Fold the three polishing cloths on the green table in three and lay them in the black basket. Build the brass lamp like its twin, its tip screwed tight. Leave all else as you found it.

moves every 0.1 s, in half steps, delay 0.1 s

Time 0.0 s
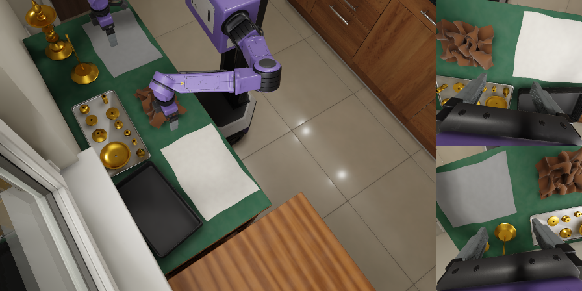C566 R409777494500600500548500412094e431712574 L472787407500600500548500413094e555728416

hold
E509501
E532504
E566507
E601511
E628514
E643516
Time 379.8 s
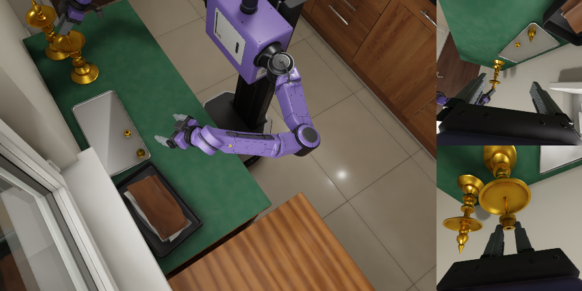C566 R368763486440577478534500406026e444728570 L472770387434558547442500418093e589758372

R502508501
R500510500
R500510500
R500512500
R500512500
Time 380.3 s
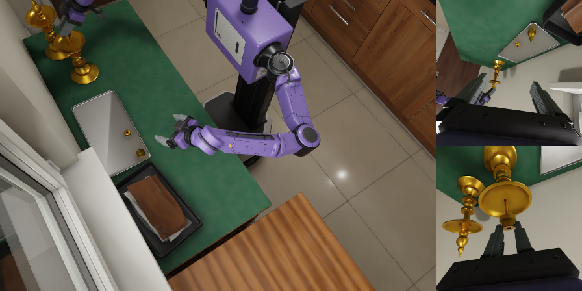C566 R368765486440577478534500406026e444729570 L472770387434558547442500418093e589758372

R500514500
R502514501
R502514501
R502512501
hold
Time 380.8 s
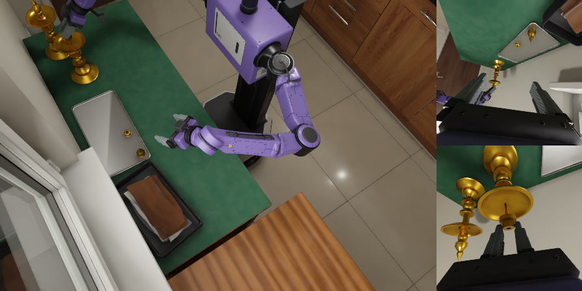C566 R368768486440577478534500406026e444730571 L472770387434558547442500418093e590758372

hold
hold
R500504500
R500508500
R500516500
R500518500
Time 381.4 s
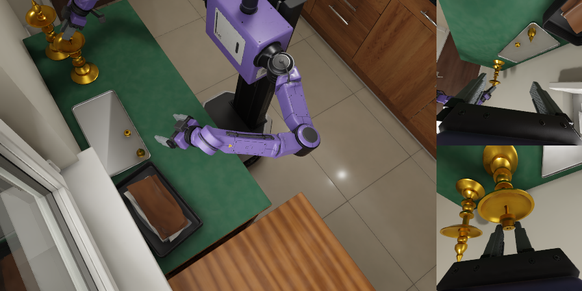C566 R368770486440577478534500406026e443730571 L472770387434558547442500418093e590758372

R502522501
R502522501
R502522501
R500522500
R500518500
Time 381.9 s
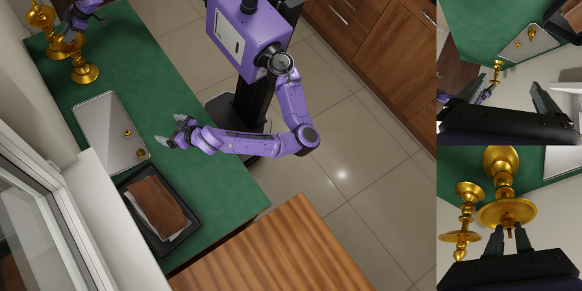C566 R368775486440577478534500406026e443732571 L472770387434558547442500418093e590758372

R500514500
hold
hold
hold
hold
R500502500500500500514
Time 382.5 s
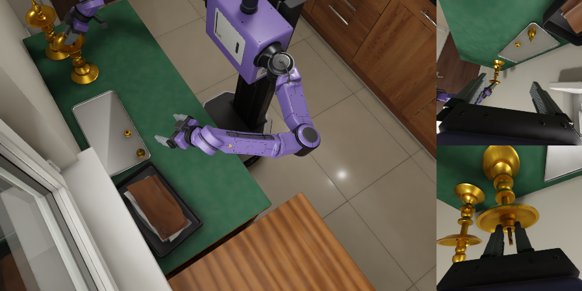C566 R368777486440577478534500406026e443733571 L472770387434558547442500418093e590758372

hold
hold
hold
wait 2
R509488505
R520474509500500500503
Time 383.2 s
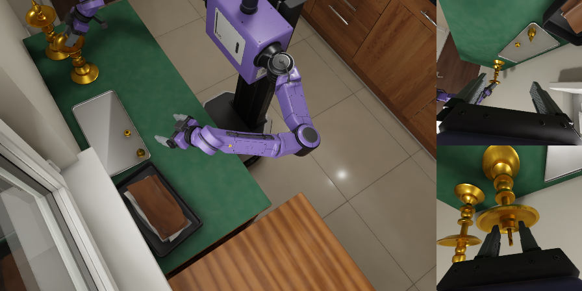C566 R368778486440577478534500406040e443733571 L472770387434558547442500418093e590758372

R534462513
R544458515500500500503
R555470511500498500500
R564484500500496500500
R579500479501492498500
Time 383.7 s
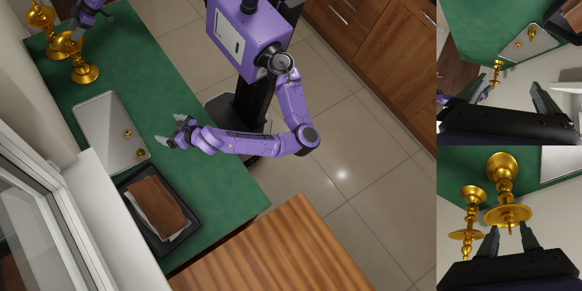C566 R377770489439576478535500406044e445731576 L472769387434558547442500418093e589758372

R591506456501490498500e501496498
R596512434501486498500
R590518421500486500500
R580526413500484500500
R574538412500484500500
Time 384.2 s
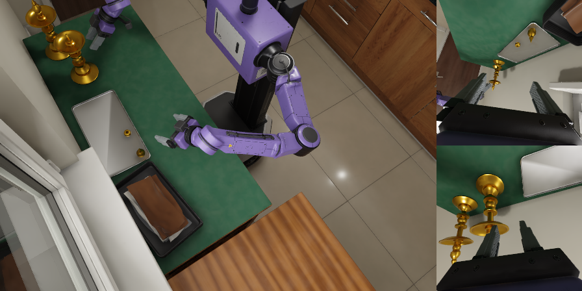C566 R396772477442576473542500409044e446729575 L472770387434558547442500418093e589758372

R571550409500484500500
R569560408500484500500
R567566404500482500500e477508420
R564568405498482499500
R560570408498482499500
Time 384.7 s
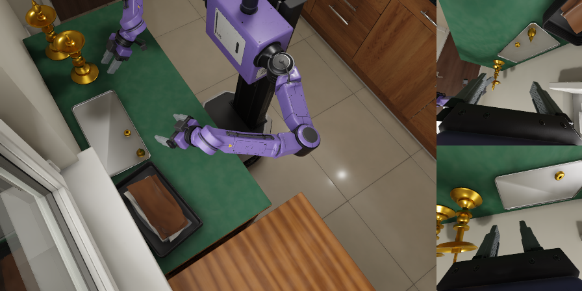C566 R411784456445577466553501415044e442727560 L472770387434558547442500418093e589758372

R555568409498482499500
R550568406500484500500
R545568402500486500500
R538572398500486500500
R535572396498486499500e503552400
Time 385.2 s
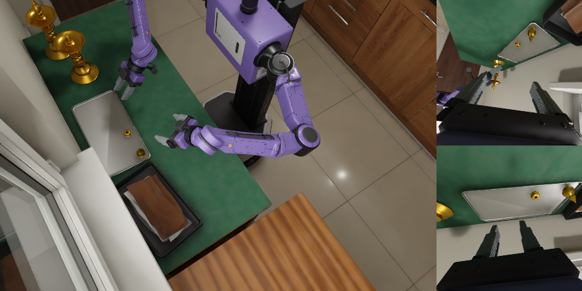C566 R422799436450577460563501422044e439731539 L472770387434558547442500418093e589758372

R528572401498486499500
R521568409497486501500
R511564424497486501500
R504558441499486502500
R494552460500490500500
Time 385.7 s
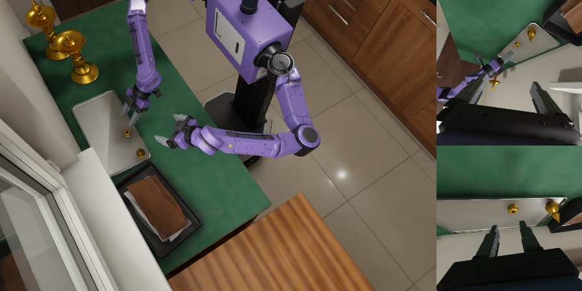C566 R428815415454577455570500429044e441742519 L472770387434558547442500418093e589758372

R488546476
R486542484
R487538486
R488534489
R487530491
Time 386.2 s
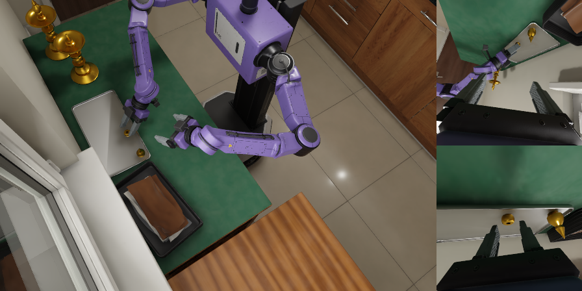C566 R426825410456577454573500431044e443749513 L472770387434558547442500418093e590758372

R489522494
R493516496
hold
R498502499
hold
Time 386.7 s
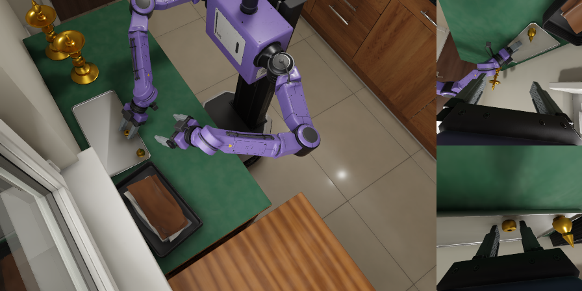C566 R424829409456577454573500431044e443753511 L472770387434558547442500418093e590758372

hold
hold
R500500500
R500500500500500500476
hold
R500500500
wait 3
R500488500
R502476501
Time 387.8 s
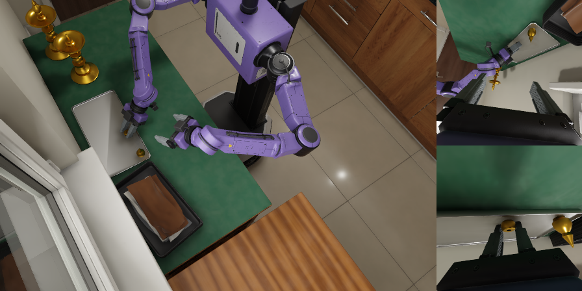C566 R424829409456577454573500431028e443753511 L472770387434558547442500418093e589758372

R502458501
R501448503e494478515
R501440503e495474513
R498436504
R495434509499504502500
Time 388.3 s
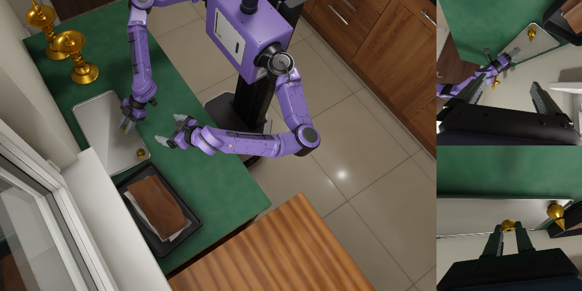C566 R424819409456577454573500431028e443749513 L472770387434558547442500418093e590758372

R490430515497508501500
R482426529500510500500
R471420541500512500500
R464416555500512500500
R456416565500512500500
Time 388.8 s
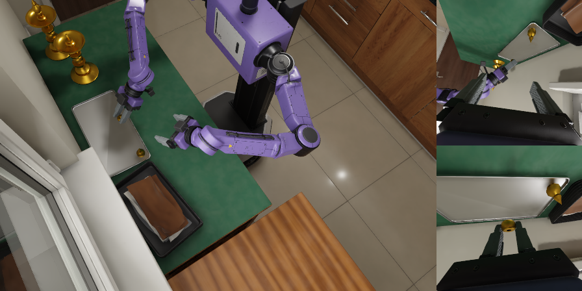C566 R421803414453576456568500427028e442739518 L472770387434558547442500418093e590758372

R451416576500512500500
R445416582501512498500
R441420586501512498500e494468583
R439424590500512500500e496476584
R438430592502512501500e500482581
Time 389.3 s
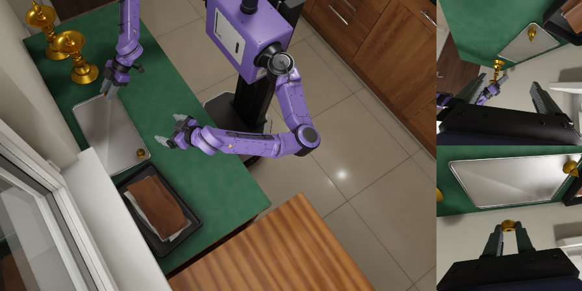C566 R410785431450576460562499421028e440730534 L472770387434558547442500418093e590758372

R438436592502512501500
R438446587501512498500
R438456587500514500500
R433462587500516500500
R428466593502516501500
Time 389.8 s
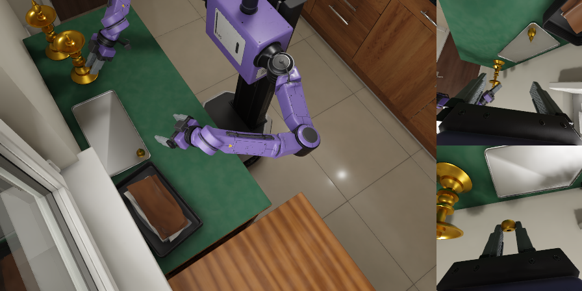C566 R396772451446576464554499416028e441727551 L472770387434558547442500418093e589758372

R422468596500516500500
R418472599500516500500
R417476596500518500500
R421478594502518501500
R432482582502518501500
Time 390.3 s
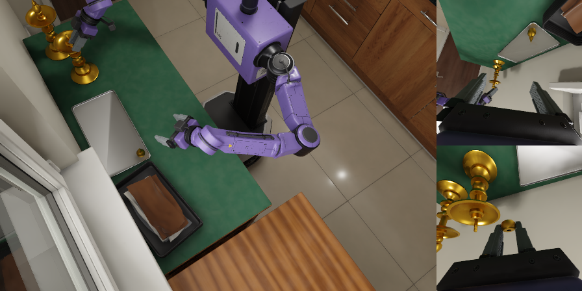C566 R379766472442577471544499410028e443727564 L472769387434558547442500418093e589758372

R443486569500516500500e503510524
R458494553500514500500e500514518
R470502539e500512513
R482506525
R491506513500502500500
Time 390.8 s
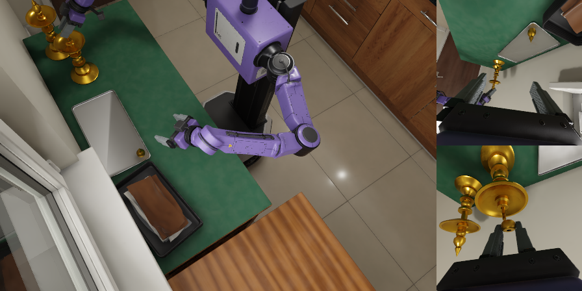C566 R368765485440577478534500406028e443729569 L472770387434558547442500418093e590758372

R497502505
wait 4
R502500501
R503502499
R503504499
R501506498
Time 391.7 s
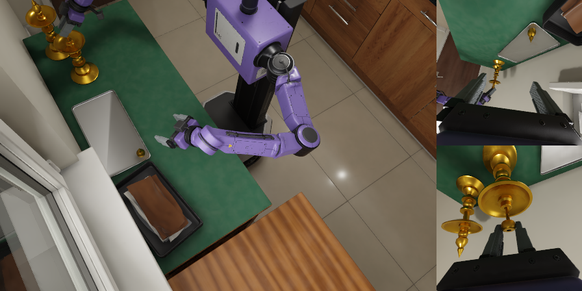C566 R367765486440577478534499406028e443730570 L472770387434558547442500418093e589758372

R500508500
R500508500
R502508501
R502508501
R500510500
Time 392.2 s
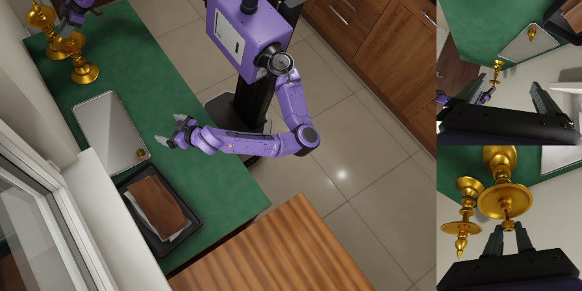C566 R368767486440577478534500406028e443730570 L472770387434558547442500418093e589758372

R500510500
R500512500
R500512500
R500512500
R500512500
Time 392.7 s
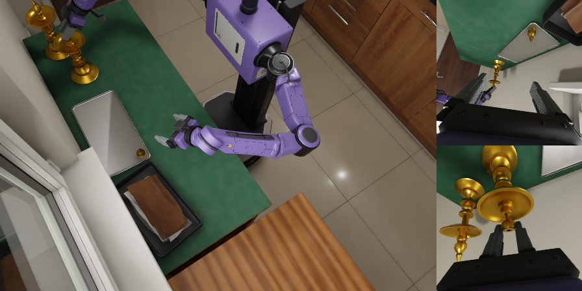C566 R368770486440577478534499406028e443731570 L472770387434558547442500418093e589758372

R502512501
R502512501
R500512500
R500512500
R500512500
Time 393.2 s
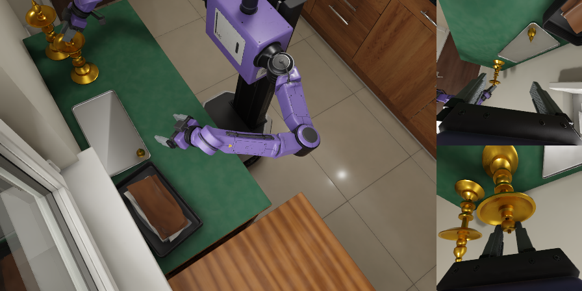C566 R368772486440577478534500406028e443732571 L472770387434558547442500418093e589758372

hold
hold
hold
R500500500500500500516
hold
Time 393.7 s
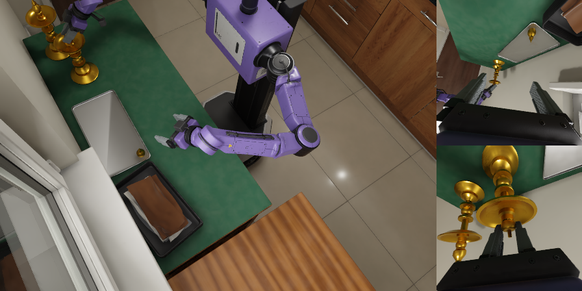C566 R367774486440577478534500406028e443733571 L472770387434558547442500418093e589758372

hold
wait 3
R514488508
R531474514500500500503
R548462521
R554458522
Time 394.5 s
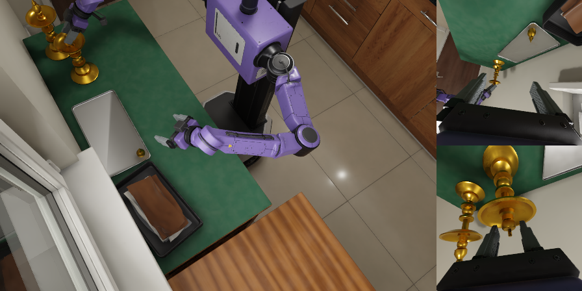C566 R369773487440577478534500406047e443732572 L472770387434558547442500418093e589758372

R547468514504502497500
R538482500504504493500
R537502470508508481500
R543516441509510471503
R550528414511512463500
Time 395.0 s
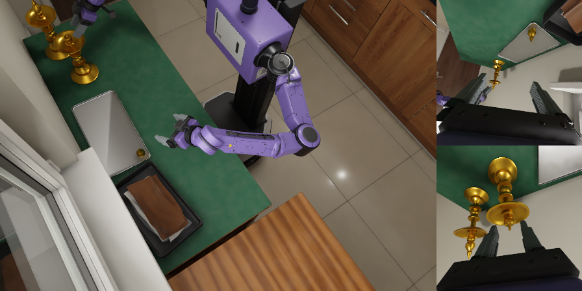C566 R379767488442579480532500405047e446729575 L472769387434558547442500418093e589758372

R555538400511514463500
R553544401511514463500
R544550413510514464500
R532558427506512467500
R525568436505512469500
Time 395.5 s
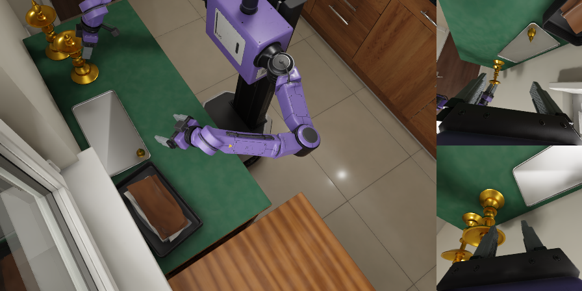C566 R390775468465593493522500402050e442724550 L472770387434558547442500418093e589758372

R516580440503514470500
R511592445504514471500
R503606447503514472500
R500612453503512472500
R496598464501512476500
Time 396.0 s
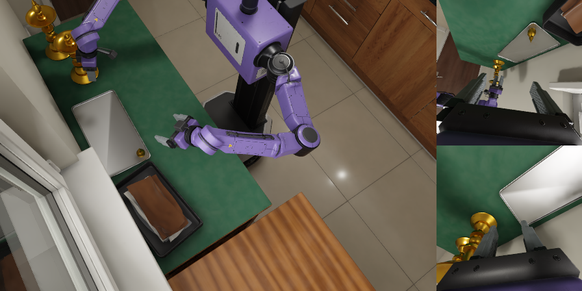C566 R394793455487599499512500401050e440733530 L472770387434558547442500418093e589758372

R494576477500508482500
R495544488
hold
hold
hold
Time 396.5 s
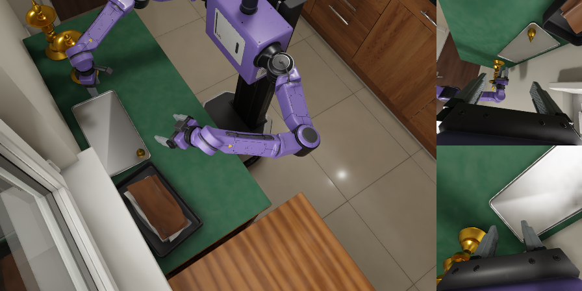C566 R393808450500600500506500400050e441744518 L472770387434558547442500418093e589758372

hold
hold
hold
R498500499
hold
R498500499
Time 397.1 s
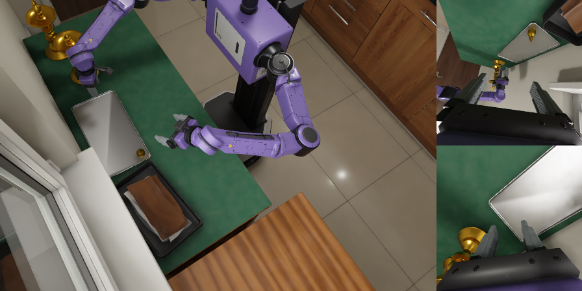C566 R393808450500600500506500400050e441744518 L472770387434558547442500418093e589758372

hold
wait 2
L498500499 B499500500
L493500496 B497500500
L489500492 B493500500
L483498489 B490500500
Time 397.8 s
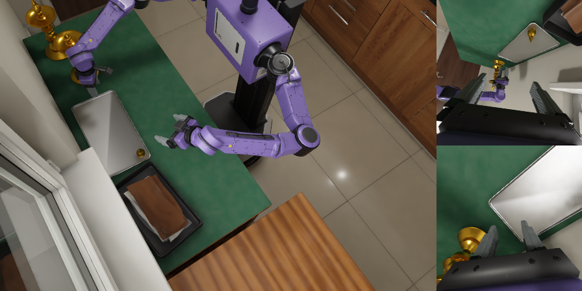C566 R393808450500600500506500400050e441744518 L472770387434558547442500418093e589758372

L480498487 B487500500
L476498485 B486500500
L475500482 B486500500
L475500482 B487500500
L478500486 B489500500
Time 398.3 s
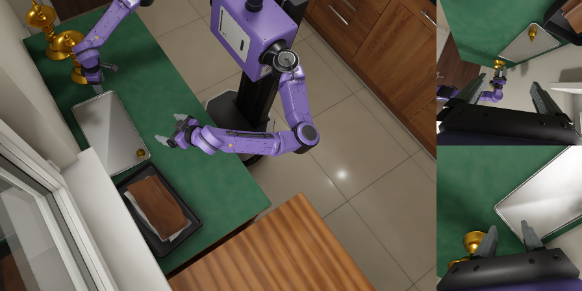C566 R398808453500600500506500400050e446744522 L473770387434558548442500419093e589759375

L482500491 B492500500
L489500494 B495500500
B498500501
R499502497 L496500498 B500500502
R501500494 L497500501 B501500504
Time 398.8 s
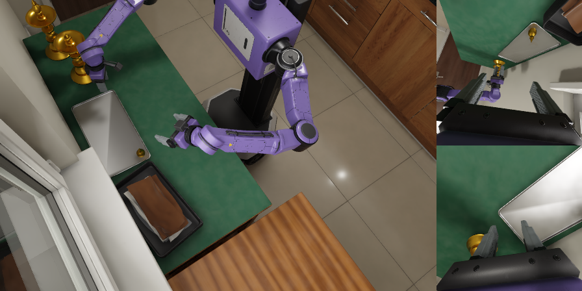C566 R401808455499600500506500400050e449744524 L472770387434558547442500418093e589759377

R505500491 L494500503500502500500 B500500506
R506498489500498500500 L493500505 B500500508
R506500489 L491498509 B500500510
R504500489 L487498511500502500500 B500500512
R505502487500498500500 L483500514500504500500 B500500514
